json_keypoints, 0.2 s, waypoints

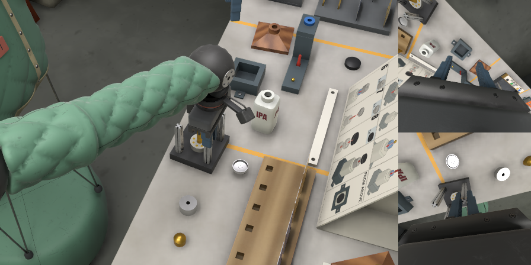R 676 -85 905, 1 0 -100, -10 -99 0, 13. L 643 185 1041, 0 0 -100, -44 90 0, 56. Camera 886 -811 1873, -19 59 -78, 95 31 0
{"right": {"points": [675.0, -84.9, 1024.9, 677.4, -68.9, 904.9, 674.0, -101.7, 905.0]}, "left": {"points": [642.5, 185.4, 1161.2, 626.3, 219.6, 1041.1, 659.6, 150.9, 1041.3]}}

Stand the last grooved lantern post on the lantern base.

{"right": {"points": [674.2, -85.2, 1020.6, 676.2, -76.0, 900.5, 674.1, -95.9, 900.6]}, "left": {"points": [642.5, 185.4, 1161.0, 626.3, 219.6, 1040.9, 659.7, 151.0, 1041.1]}}
